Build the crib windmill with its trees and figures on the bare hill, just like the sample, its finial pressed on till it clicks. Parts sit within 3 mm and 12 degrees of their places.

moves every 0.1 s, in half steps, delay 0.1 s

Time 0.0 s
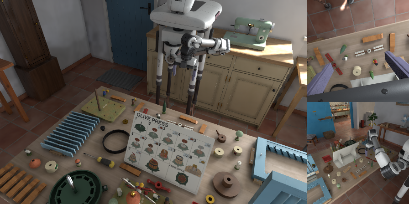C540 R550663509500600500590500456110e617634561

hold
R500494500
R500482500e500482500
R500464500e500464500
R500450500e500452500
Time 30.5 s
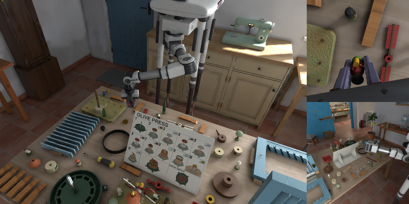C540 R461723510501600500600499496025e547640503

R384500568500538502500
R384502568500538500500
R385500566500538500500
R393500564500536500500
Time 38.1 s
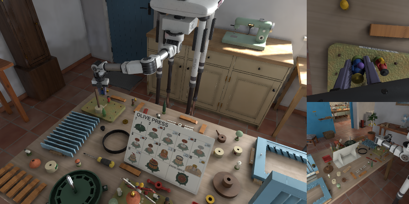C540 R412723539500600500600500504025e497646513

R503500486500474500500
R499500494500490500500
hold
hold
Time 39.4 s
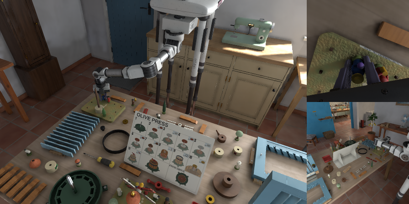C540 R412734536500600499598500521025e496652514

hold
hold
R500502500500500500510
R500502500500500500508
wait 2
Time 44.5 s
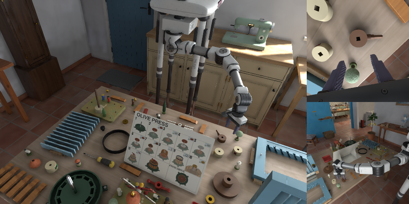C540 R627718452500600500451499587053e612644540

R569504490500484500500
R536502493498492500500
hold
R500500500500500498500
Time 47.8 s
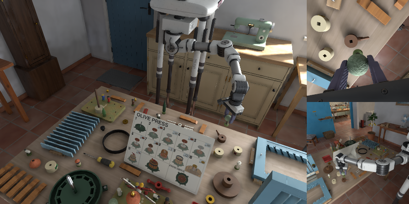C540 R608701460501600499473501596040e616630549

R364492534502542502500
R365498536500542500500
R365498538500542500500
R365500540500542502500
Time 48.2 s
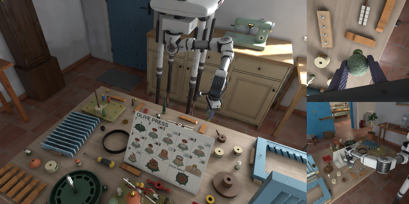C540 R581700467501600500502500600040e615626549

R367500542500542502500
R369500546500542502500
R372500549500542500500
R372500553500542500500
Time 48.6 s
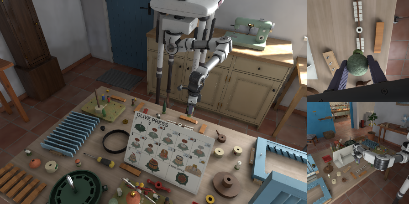C540 R554700476500600499531500595040e612625544

R372500555502542500500
R375500557502542502500
R377500559500542502500
R379500563500542502500
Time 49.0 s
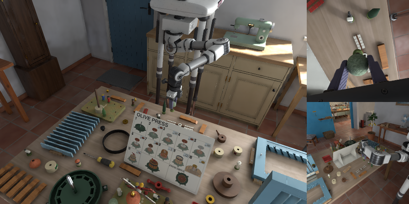C540 R529700487500600500557500582040e604624534

R379498567500544500500
R382500569500544500500
R382500571500542500500
R384500572502542502500
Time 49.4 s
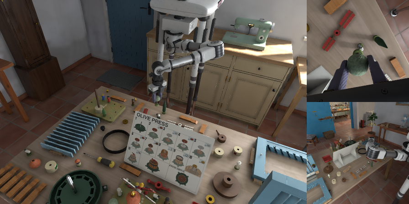C540 R504700501500600499579500561040e590623522

R384498574502542502500
R386500576500542500500
R386500578500542500500
R389500582500542500500
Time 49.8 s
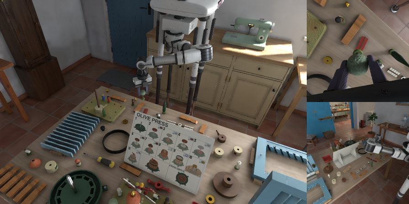C540 R481700516501600500594499535040e569624511

R391498582500542502500
R393500584500542502500
R393500586500540502500
R393500588500540500500
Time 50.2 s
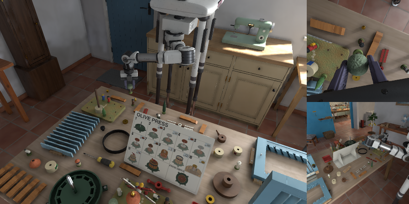C540 R458700533500600500600500506040e543625506

R395498589500542500500
R398498591500542500500
R400500591500540502500
R401500589502540502500
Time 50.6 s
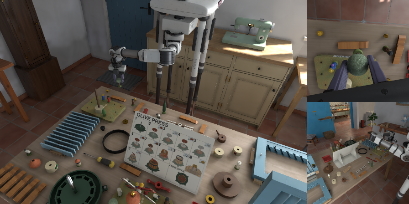C540 R437700552500600499597499477040e515627509

R407500584502538502500
R426500567500530502500
R448500549500520502500
R474500524500510500500
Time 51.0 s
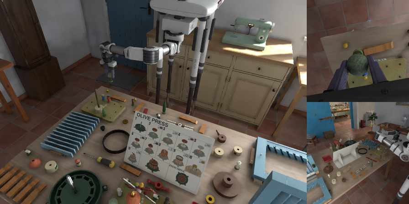C540 R422700566500600500590500457040e496630516

R491498509500504500500
hold
hold
R500500498
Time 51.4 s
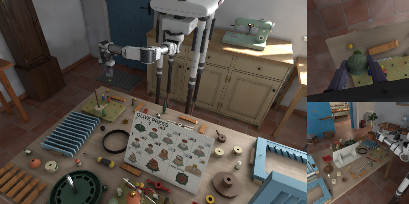C540 R420700567500600500589500455040e494630517

B503500500
B512499500
B525497500
B539496500
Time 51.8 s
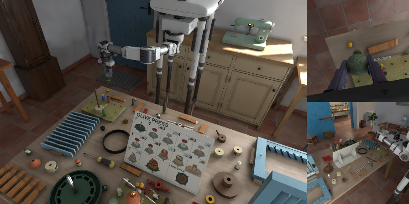C540 R418699564500600500589500455040e492630513

B551495499
B560494499
B565494499
B567494500
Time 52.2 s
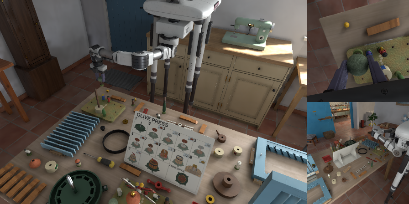C540 R406700544500600500589500455040e480630494

B566494500
B561494500
B554494499
B544495499
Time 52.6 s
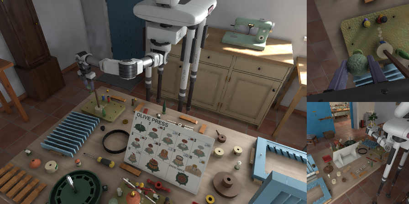C540 R392700522500600500589500455040e466630472

B532497500
B518499500
hold
hold
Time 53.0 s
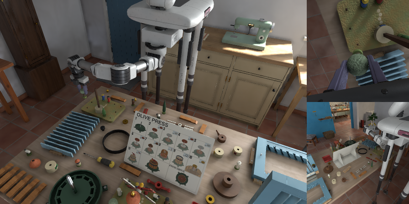C540 R387700515500600500589500455040e461630464

hold
R500500500
hold
hold
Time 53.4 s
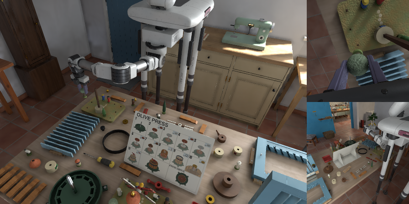C540 R387700515500600500589500455040e461630465

hold
R500478500
R500464500
R500478500
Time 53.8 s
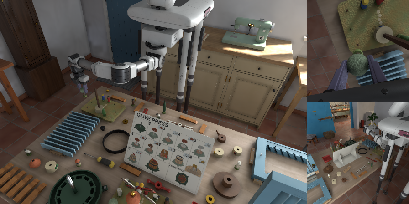C540 R387696515500600500589500455040e462628465

R502514502
R500556500
R500582500
R500580500
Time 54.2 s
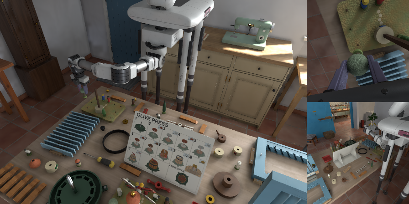C540 R388707515500600500589500455040e461632465

R500560502
R500532502
hold
hold
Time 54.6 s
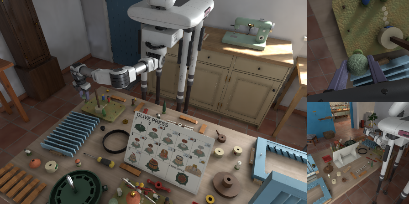C540 R387713516500600500589500455040e460636464

R500500500
hold
R500512498
R495530494
R495544492
R495546494
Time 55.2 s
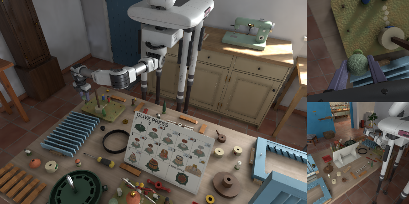C540 R387717515500600500589500455040e459639464

R500536498500496500500
R500522500500490500500
R500510500500476500500
R500504500500456500500
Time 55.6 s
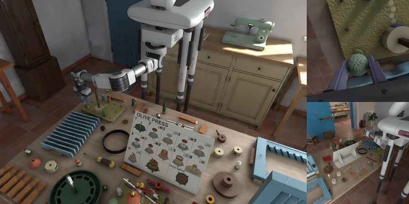C540 R387723514500600500591500459040e458642465

R500504500500440500500
R500504500502434500500
R500504500500432502500
R500504500500432502500
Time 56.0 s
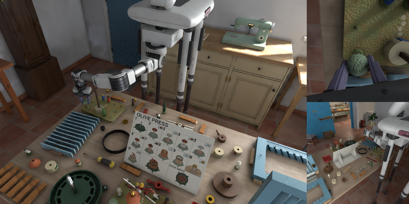C540 R387723514500600500600500498040e459641464

R500504500500432500500
R500504500500430500500
R500504500500430500500
R500502500500432502500
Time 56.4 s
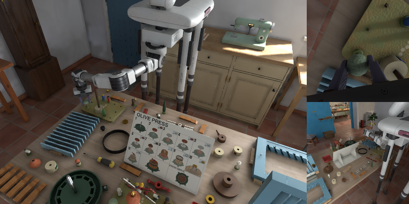C540 R387724514499600500590501545040e458641465

R500498500500432500500
R500498500500434500500
R500500500500454500500
R500504498500494500500
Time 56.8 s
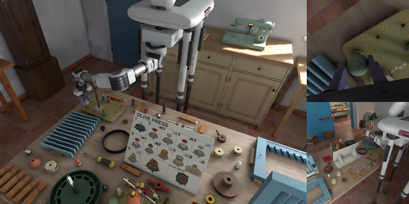C540 R387724515499600500562501579041e458640465

R500504498500516500500
R500504498
hold
hold
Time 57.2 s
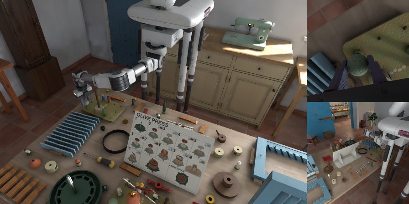C540 R387724515499600500566501576040e458641465

R500502500498502500510
R500502500498502500507
hold
hold
hold
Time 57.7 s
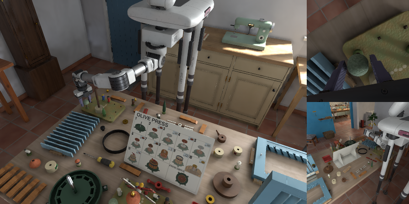C540 R387725514499600499566501575047e458641465

hold
hold
hold
R500478500
R500456500502498500500
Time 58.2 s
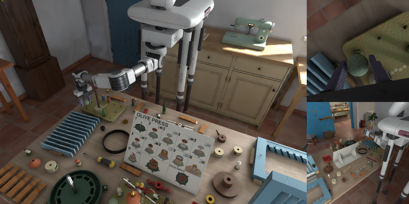C540 R387724515499600499566501575047e458640465

R500448498
R499456490500502498522
R495470464495510494500
R490484433493520493500
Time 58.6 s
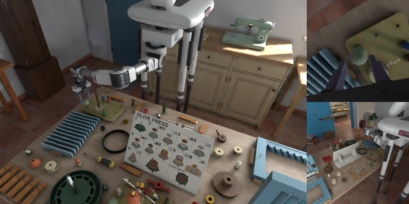C540 R387714512500600499568501574049e460635464

R487494399489528489500
R483498377487532489500
R483500369485534489500
R482502367483536489500
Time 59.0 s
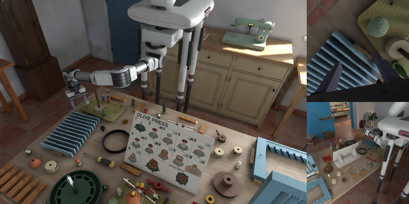C540 R383714485507599488583500555069e462634463

R480500367481536490500
R478500365481536490500
R478500367481536492500
R478500367479536494500
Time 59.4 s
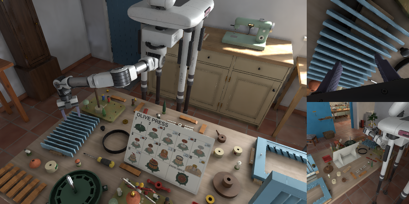C540 R380713462510596476593499536069e461635464

R478500365478536496500
R476500366478536498500
R474502368480538498500
R474506368480538500500
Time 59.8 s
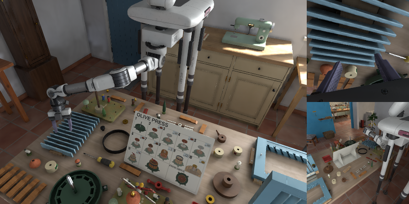C540 R376713434505592460599500511069e460636464

R472512368478536502500
R475520370478534502500
R473534380480534504500
R477546394482530504500
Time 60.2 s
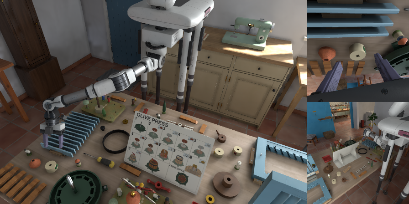C540 R371717408494585448599499487069e458644465

R484554427486522503500
R489550463492512503500
R495534488
R496514498
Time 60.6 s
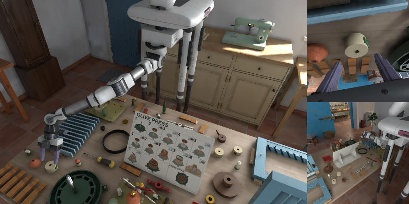C540 R369726398487582444597499477069e455652466

hold
hold
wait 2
R496480500500504500500
R492464503500512500500
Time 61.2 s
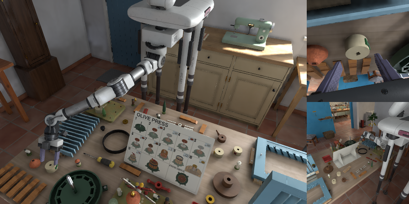C540 R368726398487582444597500477069e455652466

R484458505500526502500
R479468508500536502500
R477480508500536500500
R481490508500530500500
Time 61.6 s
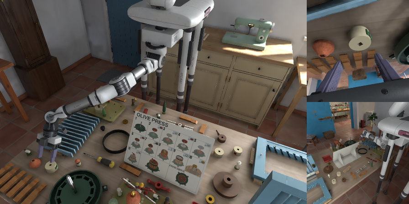C540 R365719399476582448591500459069e460648463

R488498505500518500500
hold
hold
hold
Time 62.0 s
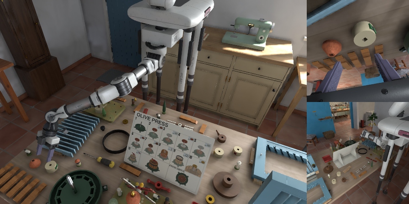C540 R363718400471582451586500449069e461648463

B499503500
B499510500
B499519500
B500525500
B500524500
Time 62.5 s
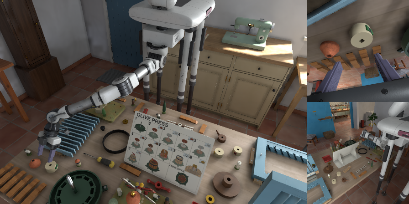C540 R369718398471582450586500449069e467648460

B500517500
hold
hold
hold
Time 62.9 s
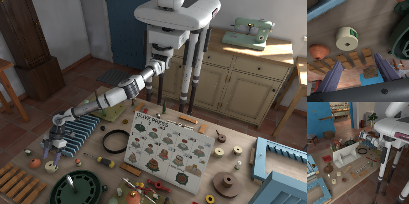C540 R373718395471582451586500449069e471648458

R500500500
hold
hold
hold
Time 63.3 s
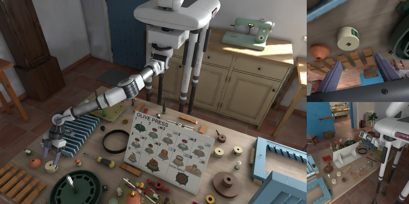C540 R373718396471582450586500449069e470648458

R488506505500520500500
R479516508500536500500
R479534508500536500500
R485546507500526500500
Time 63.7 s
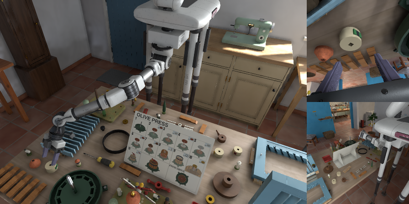C540 R370720396464582456577500437069e471651458

R492534505
hold
hold
hold
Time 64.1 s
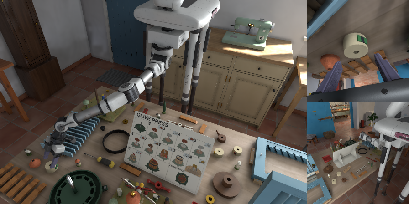C540 R369726397461582459572500431069e471654458

hold
R500526500
R500552500500498502500
R498562500
R500546500500498500500
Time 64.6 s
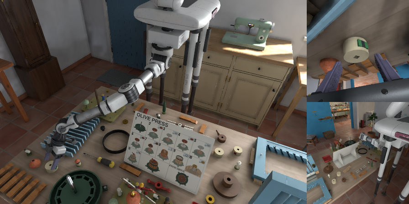C540 R369732397460582458572500431069e470659460

R498524502
R500510500
hold
R500500500500500500483
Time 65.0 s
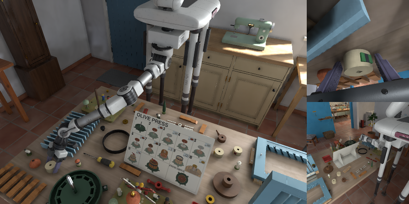C540 R369737397461582458573500431069e468661461

hold
hold
hold
hold
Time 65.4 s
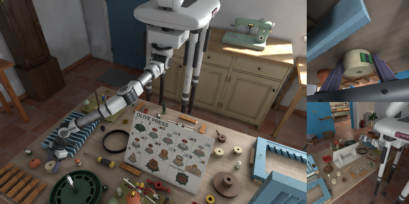C540 R368737397461582458573500431056e468661461

hold
R502500500500500500495
hold
hold
hold
